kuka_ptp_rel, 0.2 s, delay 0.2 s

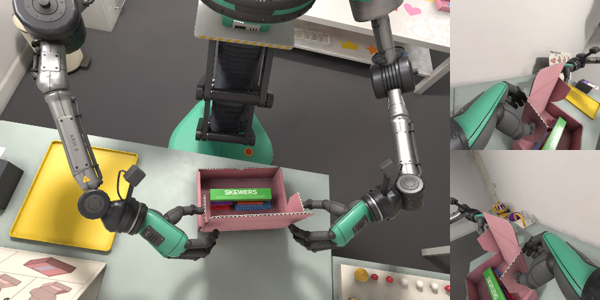R joints 87 35 -107 61 -11 49 143, 575 -62 934, -41 68 -61, 81 57 9, 41, tips 15 18 125, 21 74 125, 4 74 125, -12 75 122, -28 77 109. L joints 34 36 -21 83 97 -62 -3, 546 141 935, -23 -75 -61, -93 37 -10, 42, tips 14 -17 124, 21 -74 125, 4 -74 125, -12 -75 121, -27 -77 109. Torso joints 279. Base. Camera 680 -75 1524, -43 7 -90, -6 99 10

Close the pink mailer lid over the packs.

R: PTP_REL {A1 -1.67, A2 4.10, A3 2.24, A4 6.62, A5 -0.30, A6 -4.70, A7 -5.96}
R: GRIP(14.4)
R: SET_thumb({thumb_x 0.8, thumb_y 6.5, thumb_z -1.5})
R: SET_index({index_x 0.0, index_y -1.3, index_z -0.5})
R: SET_middle({middle_x 0.0, middle_y 0.4, middle_z -1.0})
R: SET_ring({ring_x 0.0, ring_y -1.8, ring_z 0.0})
R: SET_little({little_x -0.1, little_y -1.8, little_z 0.0})
L: PTP_REL {A1 -5.03, A2 1.30, A3 1.97, A4 5.53, A5 -0.43, A6 4.41, A7 -3.41}
L: GRIP(29.1)
L: SET_thumb({thumb_x 0.1, thumb_y -3.9, thumb_z -1.0})
L: SET_middle({middle_x 0.0, middle_y -1.4, middle_z -1.0})
L: SET_ring({ring_x 0.0, ring_y 3.9, ring_z 0.0})
L: SET_little({little_x -0.1, little_y 4.0, little_z 0.0})
